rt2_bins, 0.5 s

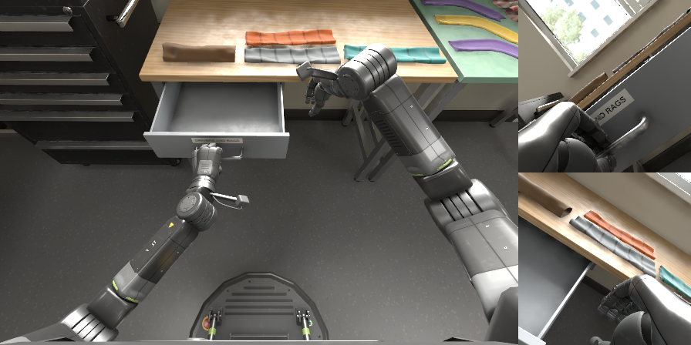R 597 -140 830, 5 15 -99, 100 2 6, 28, tips 15 25 124, 21 68 125, 4 69 125, -12 69 122, -28 71 109. L 524 123 691, 64 0 -77, -77 3 -64, 1, tips 15 -37 123, 20 -53 125, 4 -53 124, -13 -55 121, -28 -52 110. Base. Head 0 52. Camera 133 0 1271, 50 0 -86, 0 -100 0

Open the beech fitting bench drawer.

0 128 128 128 128 128 128 180 128 128 128 128 128 128 128 128 128 128 128 128 128 128 128 121 128 128 128 128 128 255 128 128 128 128 128 128 128 128 128 128 128 128 128 128 128 128 128 128 128 128
